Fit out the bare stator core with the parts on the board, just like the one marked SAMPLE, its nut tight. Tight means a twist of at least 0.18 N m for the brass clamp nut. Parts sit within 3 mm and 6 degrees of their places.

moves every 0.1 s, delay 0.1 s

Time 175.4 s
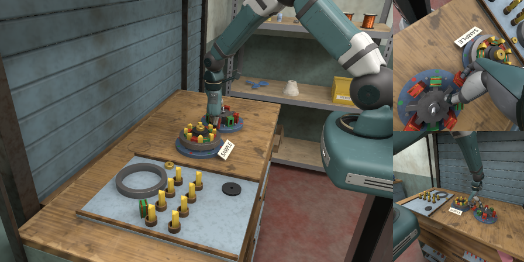C526 R522623532514580558483559421028t520514626i517569608m506544574e564503483

R500496505t496502482
R501498505t497504486
R501499505t499506492
R501500505t501508497
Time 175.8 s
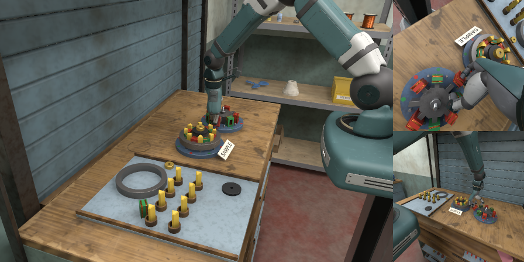C526 R522622534514580558483559421024t517517609i517569608m506544574e565503484

R501500503t500500501i501495498m500500499
Rt500504501i502489496m500500497
Rt500508500i503485494
Rt500508499i501491496m500500497
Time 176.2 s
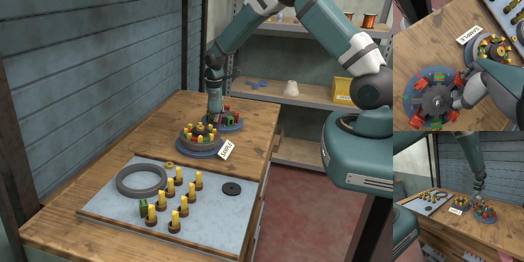C526 R523622535514580558483559421018t517521608i518565606m506544573e565503484

Rt501501499i498510504m500500502
Rt500497499i496516506
Ri497516505
Ri499509502m499497492
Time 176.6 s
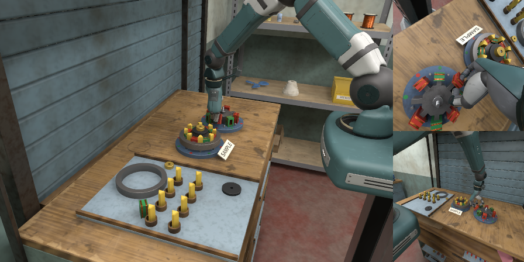C526 R523622535514580558483559421014t517527607i517567608m506544573e565503484

hold
Ri500501500m499497492
hold
hold
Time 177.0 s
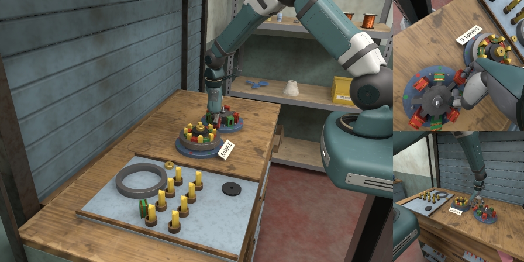C526 R523622535514580558483559421018t517525606i516576610m506541565e565503484

hold
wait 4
R501498502
R502497503
R502497504
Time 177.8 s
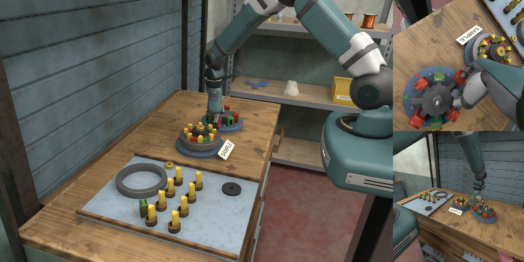C526 R523621535514580558483559421018t517525606i516576609m505540564e565503485

R502499504
R502500504
R502500504
R501500503
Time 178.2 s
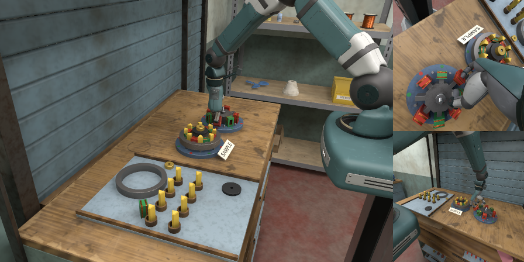C526 R524621537514580558483559421018t517525606i516576609m505540564e566503485

R501501503
R500503502
R500504500
R500504500
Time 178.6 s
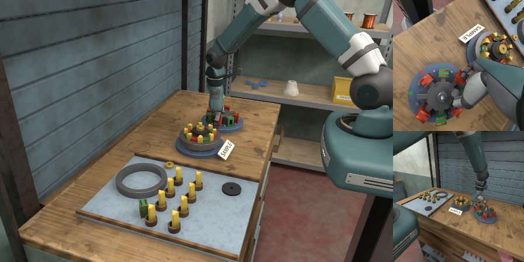C526 R524621538514580558483559421018t517525606i516576609m505540564e566503486

R500503500
R500503500
R500503500
R500503500
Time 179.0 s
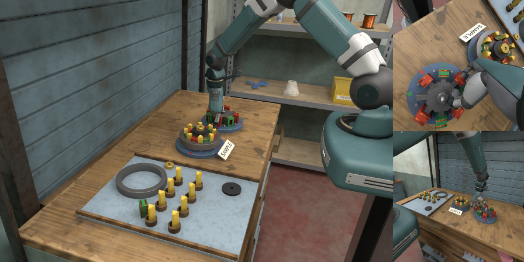C526 R524623538514580558483559421018t517525606i516576609m505540564e565504486

R500503500
hold
hold
hold
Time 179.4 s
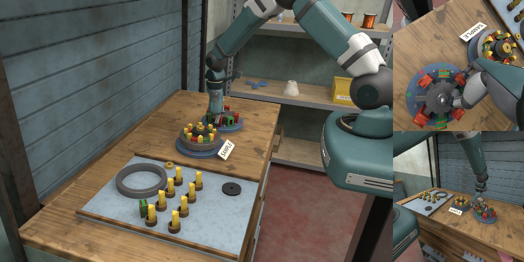C526 R524624538514580558483559421018t517525606i516575609m505540564e565505487

R500501499
R500502498
R499502497m500501499
R499501496
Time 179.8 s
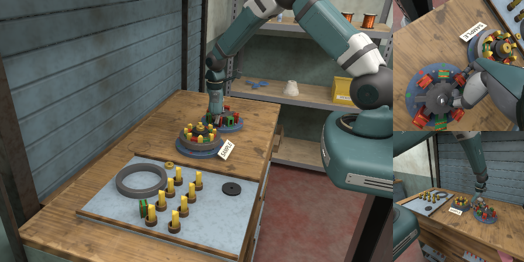C526 R524624538514580558483559421018t517525606i516575609m505540564e565505487

R499500496
R498499496m500499500
R498500496m500499501
R499500496
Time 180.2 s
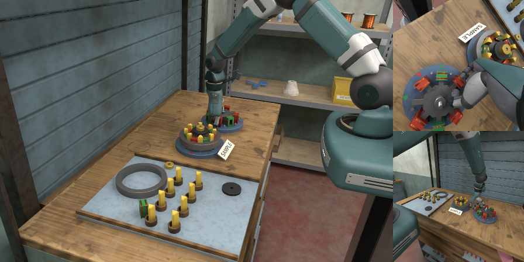C526 R523625536514580558483559421018t517525606i516575609m505541563e564505486

hold
hold
hold
R499491498t500499500i501496498m501503510
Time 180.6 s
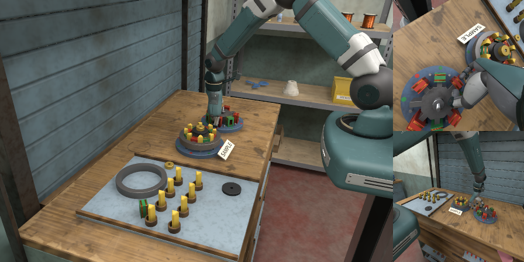C526 R523625535514580558483559421018t517525606i516575609m505540564e564504485

R498480495t500505498i501491496m501503508
R497466492500501500500t500500499i501496498m501503508
R494460485500503500500t501507498i501492497m500502501
R485471466500508500500t500499501i500499501m500501502
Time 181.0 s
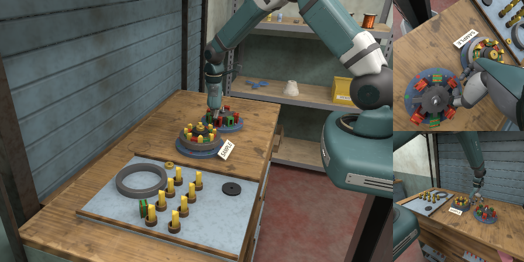C526 R522614533515580558482560422014t517527605i517569606m506543573e566500482

R477487447500512500500t501504499i501494498m500500499
R472497437500513500500t500496502i500503502m500500502
R472500435500514500500
R472501435500515500500i499504502
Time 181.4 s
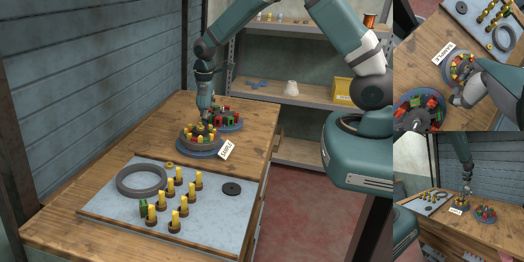C526 R513609510524580555470560426012t517528605i518566606m506543573e565494471

R472501435500514500500
R472501435500514500500
R472501435500514500500
R472501434500514500500
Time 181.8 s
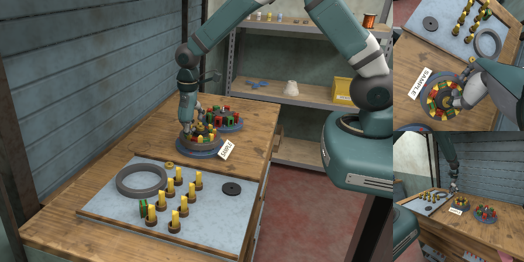C526 R501609482535580549455561434016t517525607i517569607m506543574e560494459

R472501434500514500500
R472501435500515501500
R472501435500515501500
R471500435500514501500
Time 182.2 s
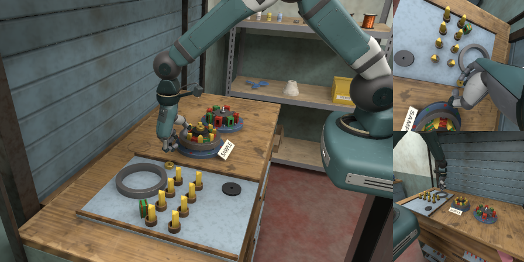C526 R490609453545579541442561446016t517525607i517569608m506543574e553497447

R471501435500514501500
R472501435500514501500
R472501435500514501500
R475504441500513501500
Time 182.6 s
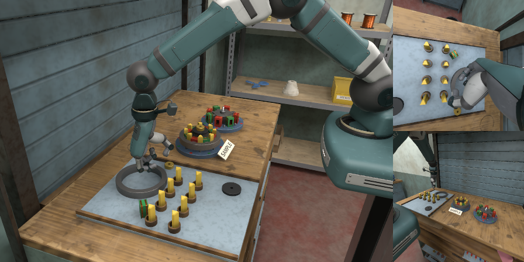C526 R478608425552580531432561459016t517525607i517569608m506543574e547505434

R479509451500511500500
R487514470500507500500
R494517488500503501500
R499512498
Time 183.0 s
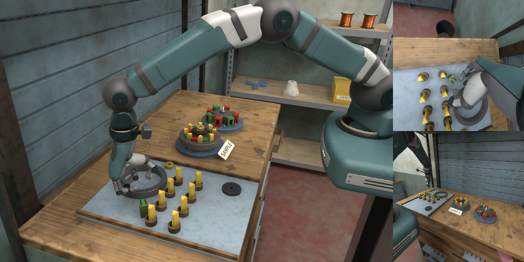C526 R471613407556579524427561468016t517525607i517569608m506543574e541515425

hold
hold
hold
Rt501503503
Rt501509505
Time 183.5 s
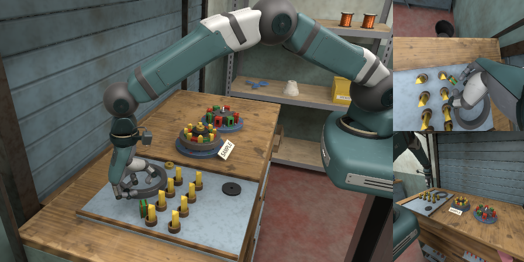C526 R471615407555580524427560468016t517525607i517569608m506543574e540517424

hold
Rt500506504
Rt499502503
Rt499499504
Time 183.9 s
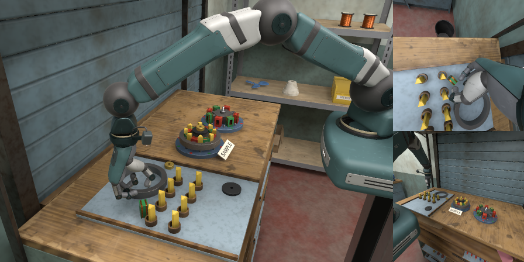C526 R471615407555580524427560468008t518533613i517569608m506543574e540517424

hold
Rt499498503
Rt500498503
Rt499498503
Rt500498503
Rt499497503
R500502500t499497503
R500510500
R499518500500501500500
R499523500
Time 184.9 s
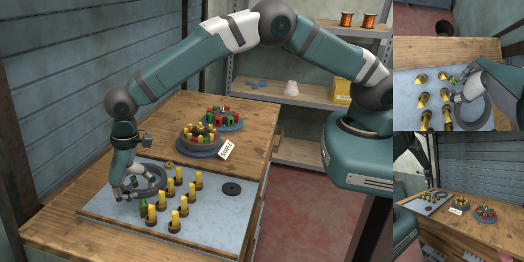C526 R471618407555580524427560468014t516527622i517569608m506543574e540518424

R500523500t500499500
R503516501t500499501
R504509501t500499501
R503503501t500501500
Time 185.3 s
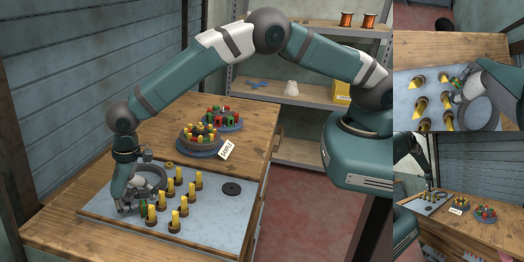C526 R472626407556580524427560469015t516526622i517569608m506543574e537522424

Rt500499500
Rt500499500
hold
Rt500485501
Rt500503500
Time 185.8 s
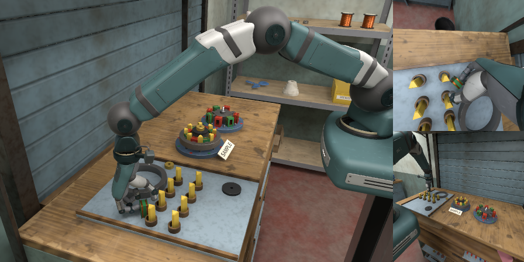C526 R472626407555580524426560469016t516525623i517569608m506543574e538522424

Rt501523497
hold
hold
Rt501509498
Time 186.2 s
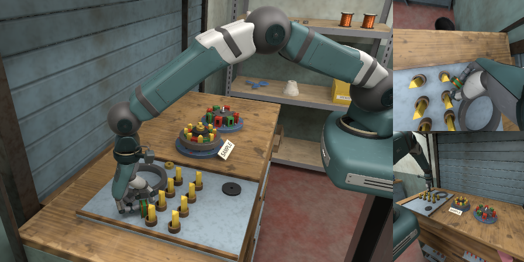C526 R472626407555580524426560469003t516538622i517569608m506543574e538522424

Rt503509497
hold
Rt502507497
Rt502506497
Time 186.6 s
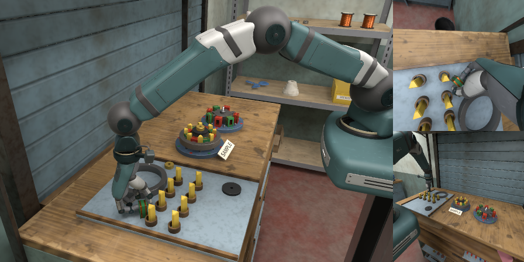C526 R472626407555580524426560469000t517543621i517571608m506543574e538522424

hold
Rt502506497
hold
hold
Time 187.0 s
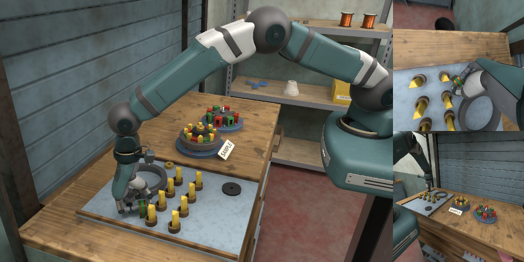C526 R472626407555580524426560469000t518543621i517571608m506543574e538522424

R500496500
R500489500
R500477500
R501466502500501500500
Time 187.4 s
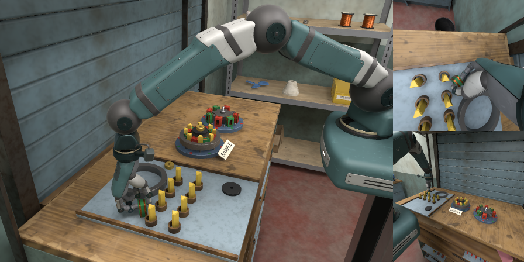C526 R472624407555580524426560469000t519543620i517572608m506543574e538521424

R504457508500505500500
R509455518500510500500
R518470537500520500500
R527488554500530499500
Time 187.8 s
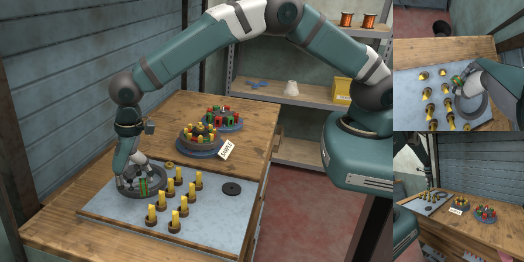C526 R474608411556580519424560474000t519543620i517572608m506543574e544510427

R531498562500534499500
R531500562500535499500
R532500562500535500500
R532500562500535500500
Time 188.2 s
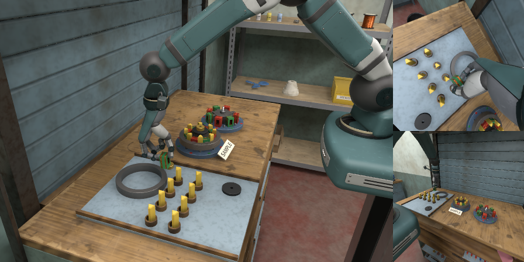C526 R486605434560580491421560512000t519543620i517572608m506543574e553497440

R532500563500535500500
R532500563500535499500
R532500563500535499500
R531500562500534500500
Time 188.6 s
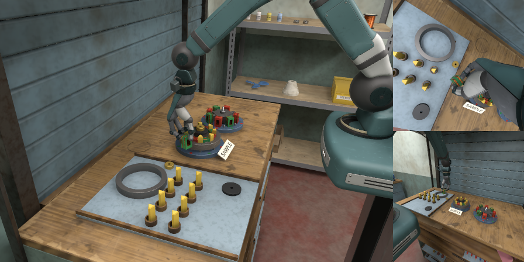C526 R499605460547580463437560549000t519543620i517572608m506543574e562490452

R531500562500534500500
R532500562500535500500
R532500562500535500500
R532501562500535500500
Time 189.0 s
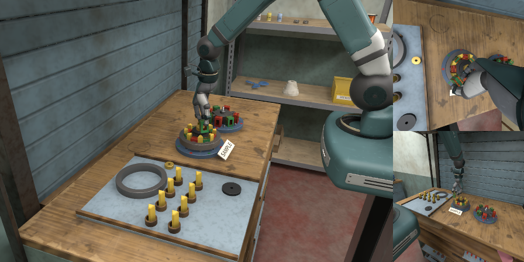C526 R512605485523580444470560574000t519543620i517572608m506543574e571487463

R532501562500535500500
R531501562500535500500
R532500562500535500500
R531500562500534500500
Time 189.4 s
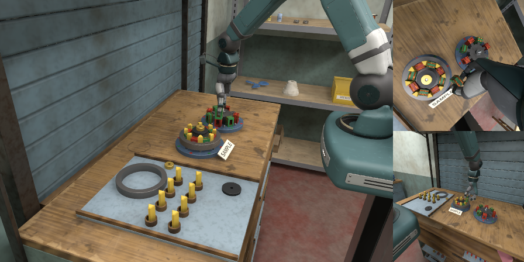C526 R524605511492580440511560579000t519543620i517572608m506543574e578487474

R531500562500534500500
R531501561500535500500
R529502558501533500500
R526504551501529500500
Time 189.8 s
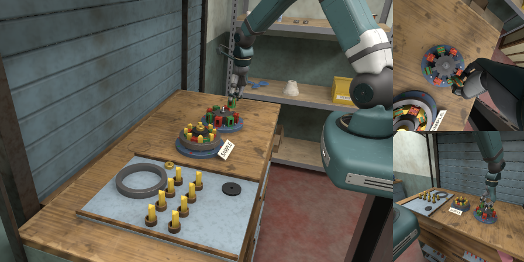C526 R536605538464580451549560563000t519543620i517572608m506543574e583491485

R518511536501520500500
R509519520501511500500
R503521508
R500518502
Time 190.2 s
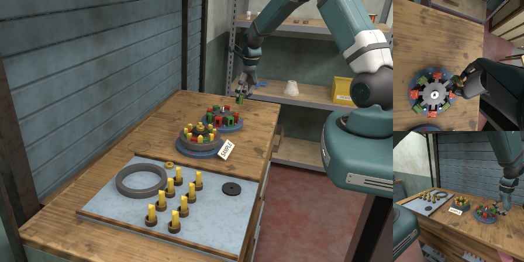C526 R544609554451580465565560546000t519543620i517572608m506543574e586497493

R500511500500500500500
hold
hold
hold
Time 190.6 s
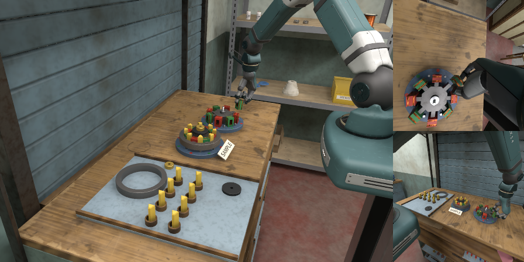C526 R544614555451580465566560545000t519543620i517572608m506543574e585499496

hold
R500507500500499500500
R499515499500498500500
R499518498500498500500
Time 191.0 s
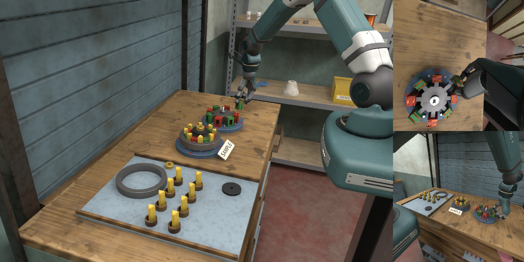C526 R544615555451580465566560546000t519543620i517572608m506543574e584500496

R498517498500498500500
R498513497
R497507498
R498503499
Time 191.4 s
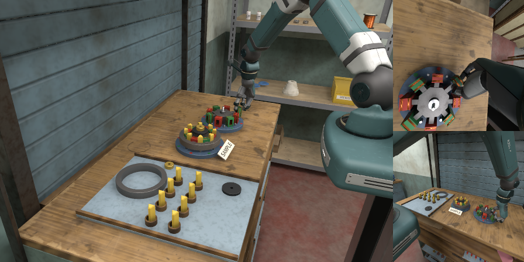C526 R543622554452580464564560547000t519543620i517572608m506543574e583503498

hold
hold
R499500499
R498500498
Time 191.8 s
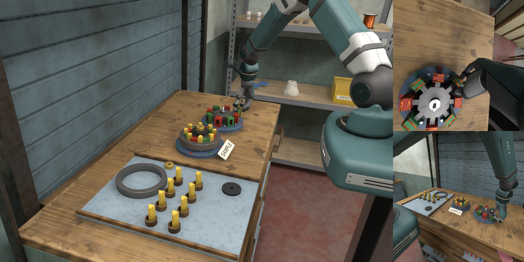C526 R543623553452580464564560547000t519543620i517572608m506543574e582503499

R497501498
R497500498
R496500498
R495500498
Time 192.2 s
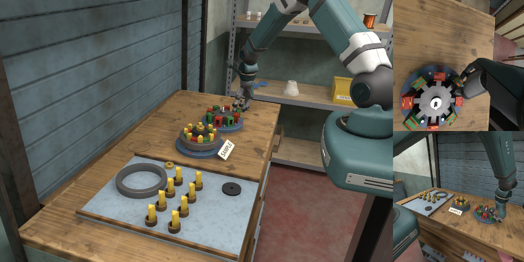C526 R542623553452580464564560547000t519543620i517572608m506543574e582503498

R497500498
Rt510502499
Rt513501499
hold
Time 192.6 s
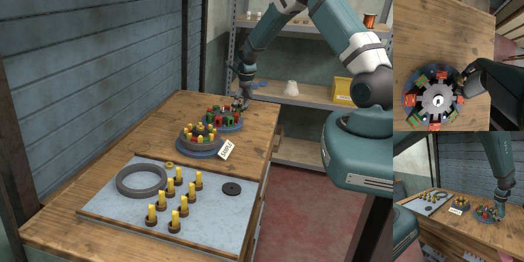C526 R541623552452580464564560547000t519546619i517571608m506543574e581503498

Rt507500500
Rt499499502
Rt493499502
Rt498486501
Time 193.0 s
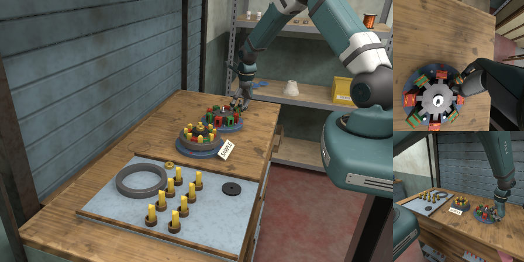C526 R541623552452580464564560547000t531545619i517570608m506543574e581503498

Rt494486500
Rt495487498
Rt494487501
Rt497493501
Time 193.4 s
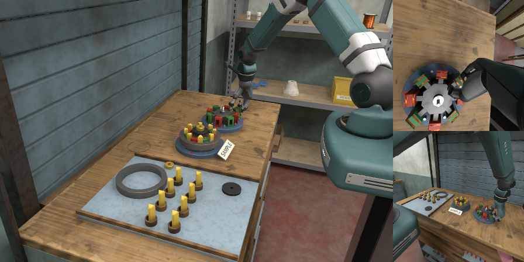C526 R541623552452580464564560547009t524532620i517570608m506543574e581503498

Rt500497502
hold
R500500500
hold
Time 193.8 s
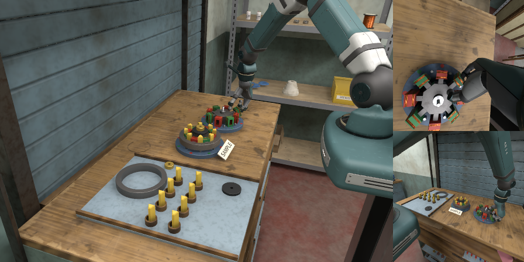C526 R541623552452580464564560547015t522526622i517570608m506543574e581503498

Rt500501500
hold
Rt499500500
Rt499500500
hold
R503500501
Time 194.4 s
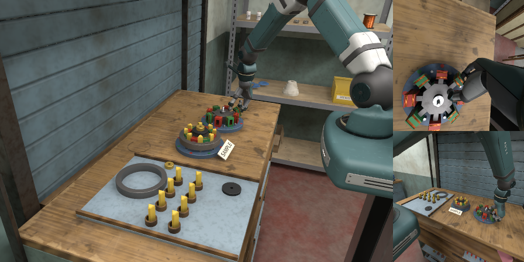C526 R541623552452580464564560547014t522527622i517570608m506543574e581503498

R505500502t501500500
R505500503
R505499503
R505499502
